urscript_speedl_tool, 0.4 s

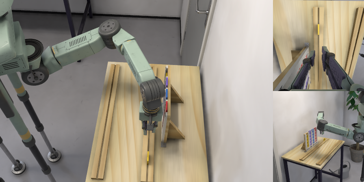R 51 1008 615, 0 100 0, -100 0 7, 20. Base. Camera 1156, 0 78 63, 100 0 0

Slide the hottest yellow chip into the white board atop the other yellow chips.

speedl(in_tool([0.153, 0.001, 0.130, 0.00, 0.00, 0.00]), a=5)
rq_move(213)
set_base([0.000, 0.000, 0.000])
